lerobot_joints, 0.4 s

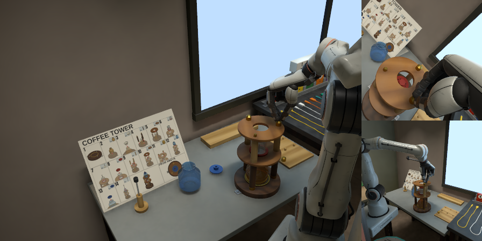R joints 67 -15 115 13 80 -100, 332 -306 321, -1 0 -100, 100 0 -1, 0, tips 22 60 176, 33 74 178, 9 73 177, -14 57 91, -30 56 82. Torso joints 396. Base. Camera -84 663 935, 59 -62 -52, -75 -66 -7
{"j1.pos": 66.8, "j2.pos": -15.0, "j3.pos": 115.4, "j4.pos": 13.4, "j5.pos": 80.4, "j6.pos": -99.9, "grip.pos": 0, "thumb_x.pos": 21.6, "thumb_y.pos": 59.9, "thumb_z.pos": 175.7, "index_x.pos": 33.4, "index_y.pos": 74.2, "index_z.pos": 177.8, "middle_x.pos": 8.8, "middle_y.pos": 73.0, "middle_z.pos": 177.3, "ring_x.pos": -13.9, "ring_y.pos": 57.0, "ring_z.pos": 90.8, "little_x.pos": -29.9, "little_y.pos": 56.2, "little_z.pos": 81.8, "t1.pos": 396.3, "forward.pos": 0.0, "left.pos": 0.0, "turn_left.pos": 0.0}

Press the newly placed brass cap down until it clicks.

{"j1.pos": 66.9, "j2.pos": -15.1, "j3.pos": 116.7, "j4.pos": 14.1, "j5.pos": 79.3, "j6.pos": -100.5, "grip.pos": 0, "thumb_x.pos": 21.6, "thumb_y.pos": 63.5, "thumb_z.pos": 175.0, "index_x.pos": 33.3, "index_y.pos": 72.8, "index_z.pos": 177.2, "middle_x.pos": 8.8, "middle_y.pos": 71.0, "middle_z.pos": 176.8, "ring_x.pos": -13.8, "ring_y.pos": 57.0, "ring_z.pos": 85.6, "little_x.pos": -29.7, "little_y.pos": 56.8, "little_z.pos": 77.2, "t1.pos": 396.2, "forward.pos": 0.0, "left.pos": 0.0, "turn_left.pos": 0.0}
